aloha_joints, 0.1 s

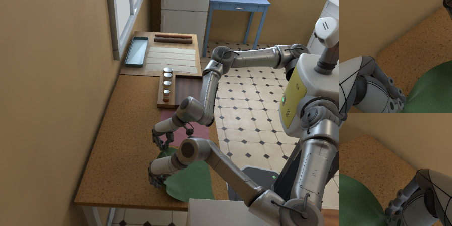R joints 97 2 -89 73 58 -69 91, 649 274 75, -1 1 -100, 98 18 -1, 0, tips 17 39 133, 26 51 135, 7 50 135, -11 51 131. L joints 29 78 -32 118 50 -69 59, 617 441 75, 0 -1 -100, -98 -18 1, 0, tips 18 -44 133, 25 -51 135, 5 -51 135, -11 -51 131. Torso joints 639. Base. Camera 509 969 871, 12 -75 -65, -98 -20 5
[0.513, 1.357, -0.559, 2.068, 0.874, -1.211, 1.029, 0.00, 0.018, -0.044, 0.133, 0.025, -0.051, 0.135, 0.005, -0.051, 0.135, -0.011, -0.051, 0.131, 1.688, 0.031, -1.558, 1.269, 1.018, -1.208, 1.584, 0.00, 0.017, 0.039, 0.133, 0.026, 0.051, 0.135, 0.007, 0.050, 0.135, -0.011, 0.051, 0.131, 0.639, 0.000, 0.000, 0.000]

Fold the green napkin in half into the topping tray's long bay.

[0.515, 1.354, -0.561, 2.068, 0.872, -1.214, 1.030, 0.00, 0.021, -0.071, 0.120, 0.020, -0.035, 0.127, 0.005, -0.044, 0.130, -0.011, -0.051, 0.132, 1.687, 0.034, -1.558, 1.273, 1.016, -1.209, 1.585, 0.00, 0.020, 0.064, 0.122, 0.020, 0.034, 0.127, 0.005, 0.041, 0.130, -0.011, 0.051, 0.131, 0.639, 0.000, 0.000, 0.000]
